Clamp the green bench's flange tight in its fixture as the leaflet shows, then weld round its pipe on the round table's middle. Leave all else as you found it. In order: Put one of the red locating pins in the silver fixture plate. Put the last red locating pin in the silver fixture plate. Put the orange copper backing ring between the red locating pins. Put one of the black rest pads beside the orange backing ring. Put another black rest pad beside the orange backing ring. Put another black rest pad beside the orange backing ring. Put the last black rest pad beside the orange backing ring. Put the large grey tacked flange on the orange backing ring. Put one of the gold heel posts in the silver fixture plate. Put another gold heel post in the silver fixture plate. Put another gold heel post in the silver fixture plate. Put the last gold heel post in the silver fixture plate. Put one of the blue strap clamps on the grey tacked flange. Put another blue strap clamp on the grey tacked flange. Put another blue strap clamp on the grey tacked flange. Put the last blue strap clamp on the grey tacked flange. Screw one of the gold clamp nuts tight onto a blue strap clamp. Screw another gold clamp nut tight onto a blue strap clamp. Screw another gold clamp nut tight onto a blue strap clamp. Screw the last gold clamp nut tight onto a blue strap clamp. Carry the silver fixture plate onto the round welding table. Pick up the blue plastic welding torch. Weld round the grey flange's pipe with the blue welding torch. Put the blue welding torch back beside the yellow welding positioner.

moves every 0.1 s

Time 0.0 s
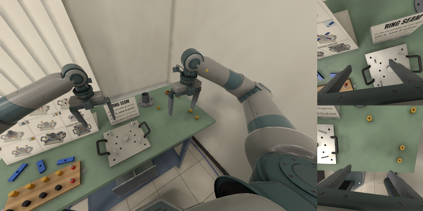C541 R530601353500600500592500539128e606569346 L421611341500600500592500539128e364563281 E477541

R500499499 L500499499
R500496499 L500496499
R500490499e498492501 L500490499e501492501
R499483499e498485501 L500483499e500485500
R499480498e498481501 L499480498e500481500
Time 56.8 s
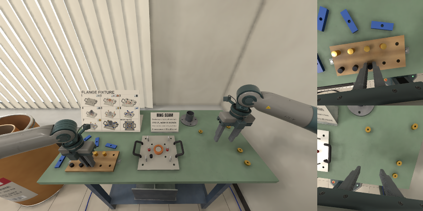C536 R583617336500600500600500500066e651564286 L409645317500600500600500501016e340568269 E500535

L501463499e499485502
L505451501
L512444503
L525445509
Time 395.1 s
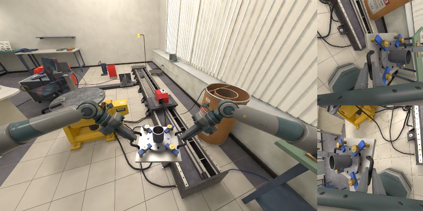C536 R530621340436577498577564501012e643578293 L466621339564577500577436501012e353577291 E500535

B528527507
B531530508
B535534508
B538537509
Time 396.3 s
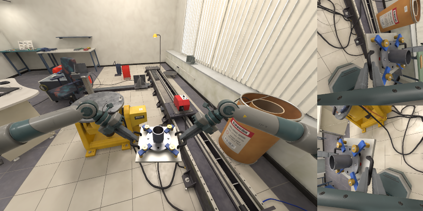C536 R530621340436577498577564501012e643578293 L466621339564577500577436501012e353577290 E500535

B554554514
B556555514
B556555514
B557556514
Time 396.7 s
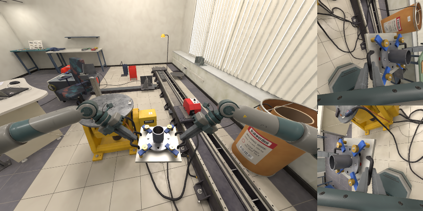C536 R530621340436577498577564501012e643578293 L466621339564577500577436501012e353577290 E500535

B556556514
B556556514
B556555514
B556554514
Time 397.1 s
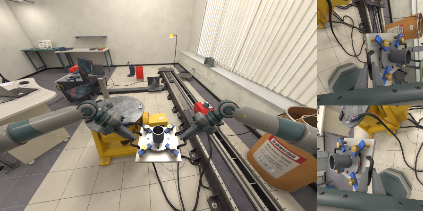C536 R530621340436577498577564501012e644578293 L466621339564577500577436501012e353576290 E500535

B555554514
B553553514
B552551513
B551550513
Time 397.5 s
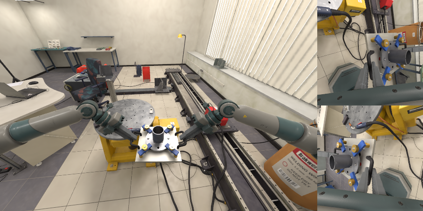C536 R530621339436577498577564501012e644578292 L466621339564577500577436501012e353576290 E500535

B549548513
B547546512
B545544511
B543542510
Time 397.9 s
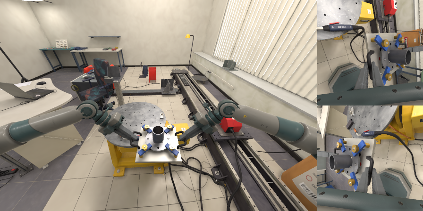C536 R530621339436577498577564501012e644578292 L466621339564577500577436501012e353576290 E500535

B540539510
B537537510
B534534509
B532531508
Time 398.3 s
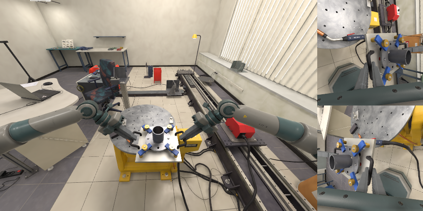C536 R530621339436577498577564501012e644578292 L466621339564577500577436501012e353576290 E500535

B529527507
B525524506
B521521505
B518518505
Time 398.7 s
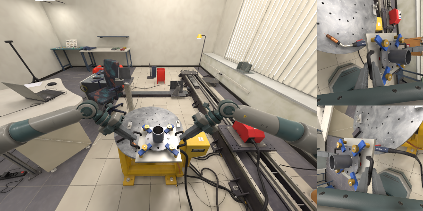C536 R530621339436577498577564501012e644578292 L466621339564577500577436501012e353576290 E500535

B515514504
B511511503
B507507501
B504504501
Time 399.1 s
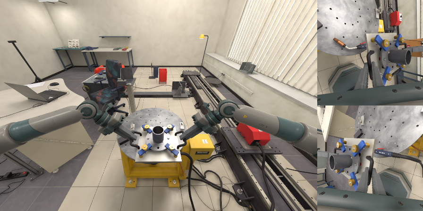C536 R530621339436577498577564501012e644578292 L466621339564577500577436501012e354576290 E500535

hold
hold
hold
hold
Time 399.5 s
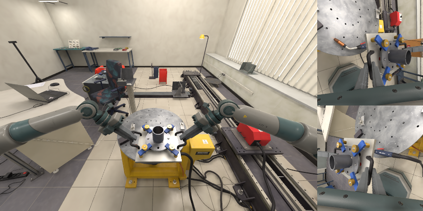C536 R530621340436577498577564501012e643578293 L466621339564577500577436501012e353576290 E500535

hold
hold
hold
R500498497500500500500 L500498497500500500500
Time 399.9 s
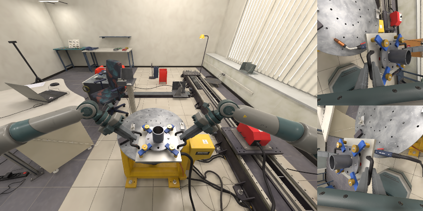C536 R530621340436577498577564501012e643578293 L466621339564577500577436501012e353576290 E500535

B505501501
B516503502
B529505504
R500487505 L498487505 B539507505
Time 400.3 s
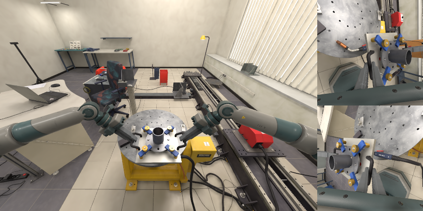C536 R530623340437577498577563501012e643579292 L466623340563578500578437501012e354578291 E500535

B544508506
L498486501 B541507505
B532505504
B518503503
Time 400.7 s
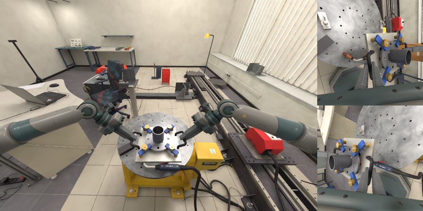C536 R531622339437577497577563501012e644578290 L466622338563578500578437501012e354576288 E500535

hold
hold
R502492496501500501500
hold
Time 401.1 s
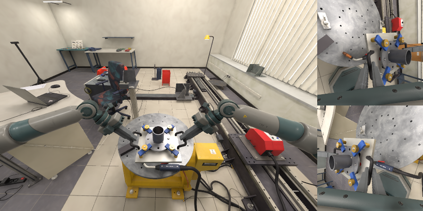C536 R530621340437577498577563501012e643578294 L466621339563578501578437501012e353576292 E500535

hold
hold
hold
hold
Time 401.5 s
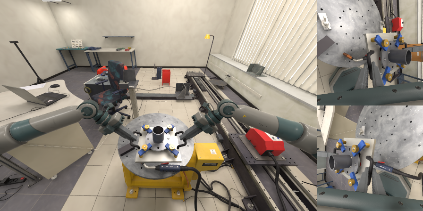C536 R530621339437577498577563501012e643578292 L466621339563578500578437501012e353576290 E500535

hold
hold
hold
R501495505 L498495505
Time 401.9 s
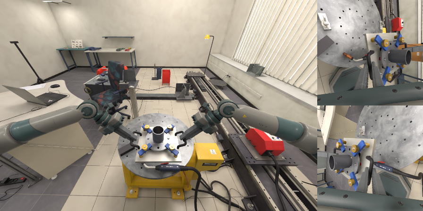C536 R530621340437577498577563501012e643578293 L466621339563578500578437501012e353576291 E500535

R500497512 L497497512
R499500524 L496500524
R499502534 L496502534
R498505544 L495504544
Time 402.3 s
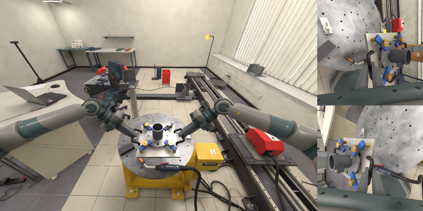C536 R530623348437577498577564501012e640580296 L466624347563577500577437501012e356578293 E500535

R498506550 L495506551
R497506554 L494506554
R497506555 L494507555
R497506555 L494506555e530505529
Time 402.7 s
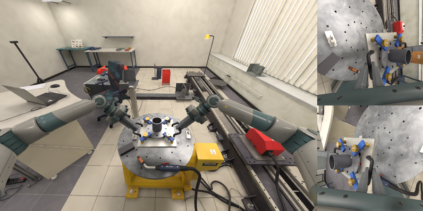C536 R528628365436577497577564501012e632583304 L464628364563577499577437501012e363581300 E500535

R497506555 L494507555e532504530
R497506554 L494506555501499500500e534503530
R497506552 L494506553e536503530
R497504546 L495504547e535502528
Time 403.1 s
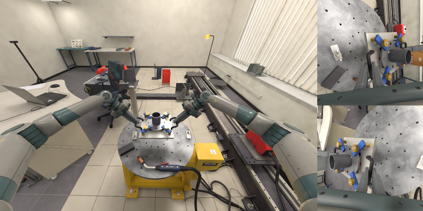C536 R527633383436577497577564501012e620585313 L463633382563577499577437500012e373582309 E500535

R498502538 L495501539e532502524
R499498528 L497498528e526500519
R500496518 L497495519e521499516
R501493509501501500500 Le513498510
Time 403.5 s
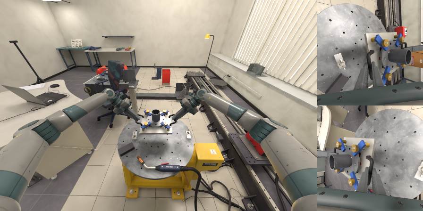C536 R526635392436577497577564501012e612585318 L462635392563578499578437500012e381583314 E500535

L499492503
hold
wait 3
R501492498501501501500
L499491497
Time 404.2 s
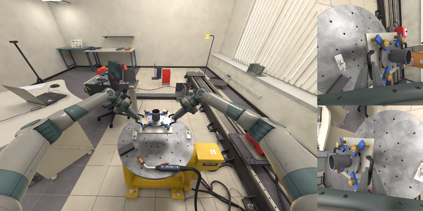C536 R526635393437577498577563501012e611584319 L462635393563578500578437500012e382583315 E500535

L499489496
hold
hold
hold
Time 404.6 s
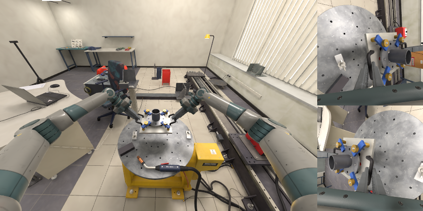C536 R526635393437577498577564501012e611585319 L462635393563578500578437500012e381583315 E500535

hold
R502498495500503500500 L499498500500501499500
R502505493500505500500 L499505502500503499500
R502515490500508500500 L500515504500505499500
R502524488500509501500 L501524507500507499500
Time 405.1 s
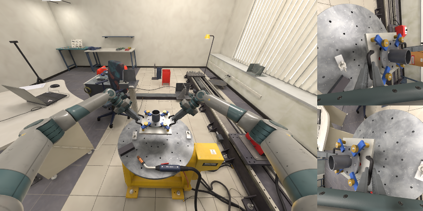C536 R526639392437578501578563498012e612586317 L462638394563578497578437498012e384584317 E500535

R501531486500511501500 L501532510501509499500
R500538484500512501500 L501538511501511499500
R500542485500511501500e506524486 L502542510501510500500
R500544486500509501500e501524489 L501545508501508500500
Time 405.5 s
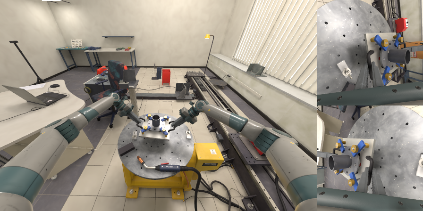C536 R526652389438578509577563489012e617594311 L462651398563577490576436488012e397589322 E500535

R501543490500506501500e494523494 L501544503
R501540493e489522498 L500541500
R501534495e486520500 L499534497500500500500
R501526496e486517502 L499527497
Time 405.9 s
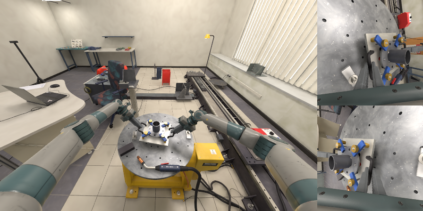C536 R525668387438577512576563485012e615601308 L462667400562577487576436485012e410594325 E500535

R501517496e488514502 L499518496
R501509497e490510503 L499510496
R501502497e492505504
Re493502504
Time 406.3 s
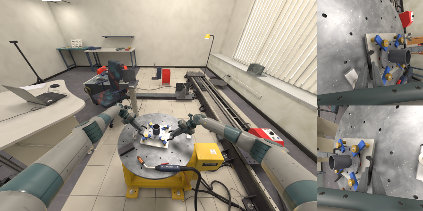C536 R525675387438578512576563484012e613604308 L462675400562577487576436485012e419595326 E500535

hold
hold
hold
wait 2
R501490496
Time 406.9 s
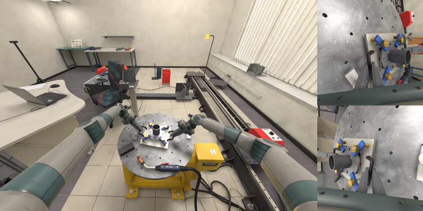C536 R525676387438577512576563484012e613604308 L462675400562577487576437485012e420595327 E500535

R501489495
hold
hold
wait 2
R501493497 L499492495
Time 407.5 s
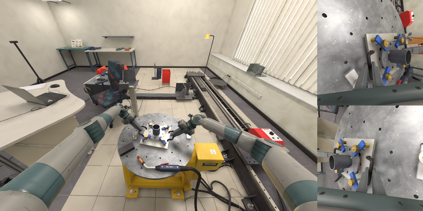C536 R525675387438577512576563484012e614604308 L462675400562577487576437484012e420595327 E500535

R501495497 L499494495
R501496497 L499495494e533495509
R501497497 L499496494e543492509
R501498497 L499496492e541493509
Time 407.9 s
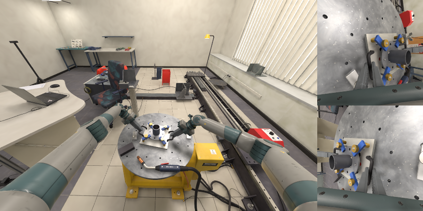C536 R525676387438577513576563484012e613605308 L462676401562577487576437484012e424595328 E500535

R501499496 Le532494507
R499497497
hold
R501494497
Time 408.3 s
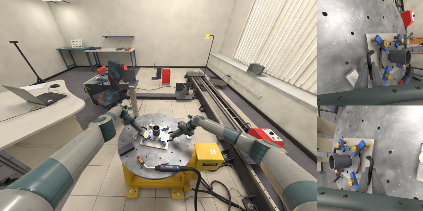C536 R525678387438577512576564484012e613606307 L462678400562577487576437484012e435593329 E500535

hold
hold
hold
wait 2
Le482504498
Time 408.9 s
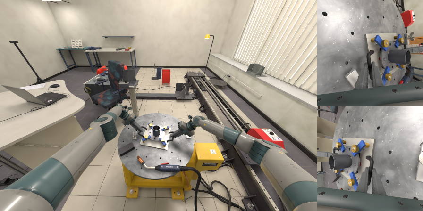C536 R525678387438577512576563484012e613606307 L462678400562578487576437484012e435593329 E500535

hold
hold
hold
Le492497502
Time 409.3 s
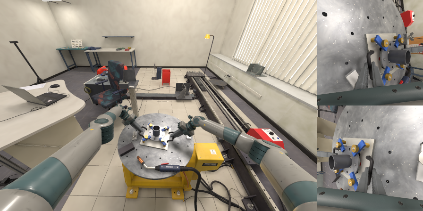C536 R525679387438577512576563484012e613606308 L462678400562577487576437484012e432594329 E500535

hold
hold
Le494497502
hold
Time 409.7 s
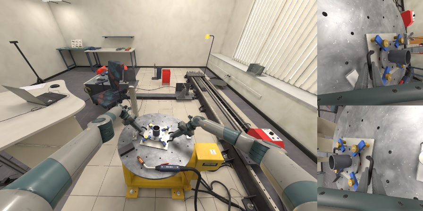C536 R525679387438577512576563484012e613606307 L462678400562577487576437484012e432594329 E500535

Le494497502
hold
hold
Le494497502
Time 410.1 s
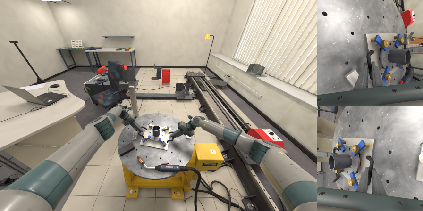C536 R525679387438577512576563484012e613606307 L462678400562577487576437484012e432593329 E500535

hold
hold
hold
Le494502500
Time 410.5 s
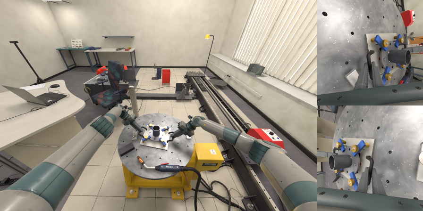C536 R525679387438577512576563484012e613606307 L462678400562577487576437484012e431592329 E500535

Le494502500
Le493499501
hold
hold
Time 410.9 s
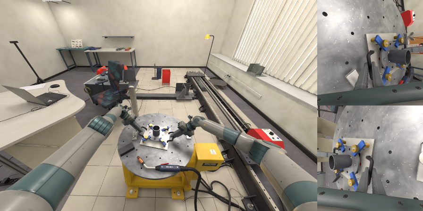C536 R525679387438577512576563484012e613606307 L462678400562578487576437484012e430592329 E500535

Le495502500
Le495502500
L499489493e495503500
Le495502500
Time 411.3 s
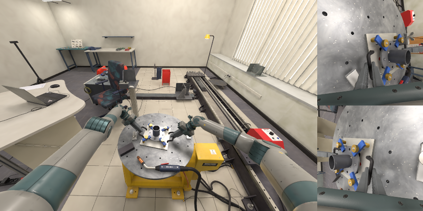C536 R525679387438577512576563484012e613606307 L462678400562577487576437484012e429592329 E500535

R501493497 L499490493
R501494497 L499491492e501520495
R501496497 L499493492e502522494
R501498497 L499495491e503520495
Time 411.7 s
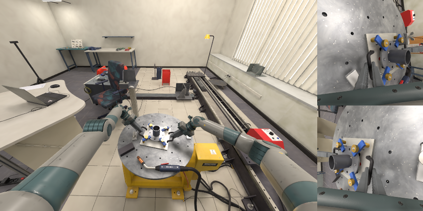C536 R526679387438577513576563484012e613606307 L463678401562578487576437483012e429595328 E500535

Le502512497
L499495490
hold
hold
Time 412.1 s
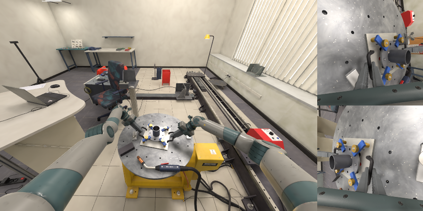C536 R525679387437577512576564485012e612606308 L462679400562577487576437484012e431600327 E500535

hold
hold
Le492479509
R499503498500500500515 L501498493500500501514e492481509
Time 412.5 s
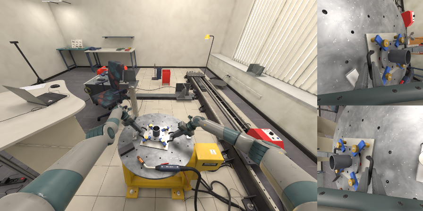C536 R525679387437577512576564485012e612606308 L462679400562577487576437484012e431601326 E500535

R499503498500500500514 Le494483508
R500502497499500499503 L499497494500500501515e495487507
R506494498 L493495495499500500500
R512485498 L488486499e496498500
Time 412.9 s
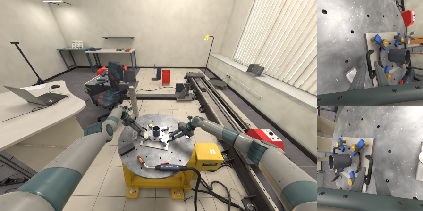C536 R526679388438577511576563485029e611607309 L462678401562578487576437484028e430597329 E500535

R516476497499502500500 L484478501500500502500e501507496
R516471495497504501505 L484475500501500505500
R512467495493508501500 L487477498502500509500
R508466495490511501504 L490478498503500513500
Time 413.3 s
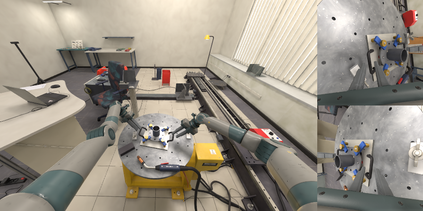C536 R531670387438578512575563478038e617603308 L456671402557581488580442483028e432602327 E500535

R506467493487514501500 L492478498503500517500
R504470488485516501503 L494476499504500520500
R504474482484518501500 L496474499504500522500
R504480475484518501504 L498474499505500523500
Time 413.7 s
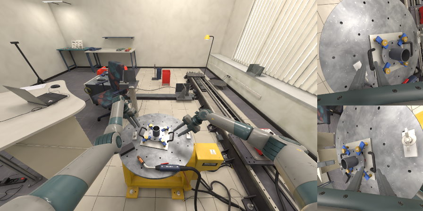C536 R532661383439579510568558455045e622597307 L454664402538592492590461482028e439610323 E500535

R504488469484518501500 L500476498505500523500
R504495463484518501503 L503479498505500523500
R504501459483518501500 L505482498504500522500
R504504456483519501503 L507485498504500521500
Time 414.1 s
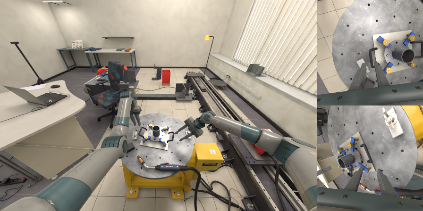C536 R534660372440580508556549433051e628595303 L455658402514599497597486480028e446613321 E500535

R504505455483519502500 L506488498503500517500
R503505454484518502504 L505492498502500512500
R503505455484518502500 L502495498501500507500
R503505455484518501503 L500497499
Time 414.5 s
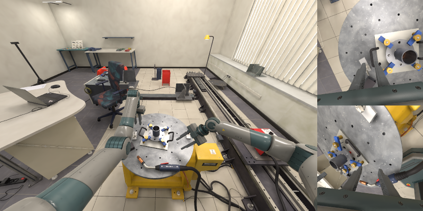C536 R535662358440580507539536415058e635595296 L457655402500600500598500480028e451613321 E500535

R503506454483518501500e516498481
R503505454483518501504e516496481
R504505455483518501500
R504505455484518501500
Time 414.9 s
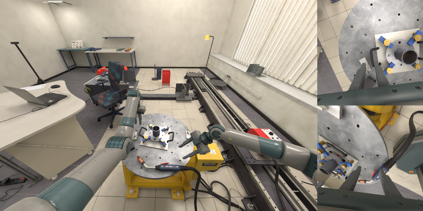C536 R537664344441581504520520404062e640594289 L457655402499600500598501480028e451613321 E500535

R502506457484517501500
R501507461486516501504
R495512466487514501500
R491517473490511501500
